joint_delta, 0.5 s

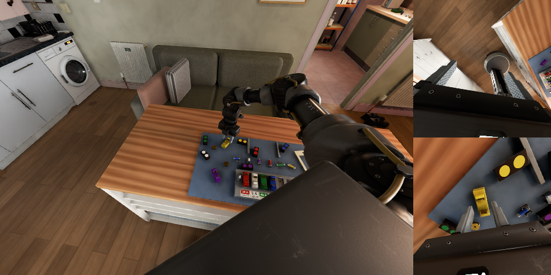R joints 77 41 -109 68 -60 1 6, 558 -414 55, 0 0 -100, -92 -40 0, 40. L joints -20 147 26 93 -79 51 122, 463 432 568, 0 0 -100, 0 -100 0, 110. Torso joints 870. Base. Head -29 50. Camera 118 -37 741, 57 -31 -76, -48 -88 0

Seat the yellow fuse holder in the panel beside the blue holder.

R473484497463524503484500 B500500500
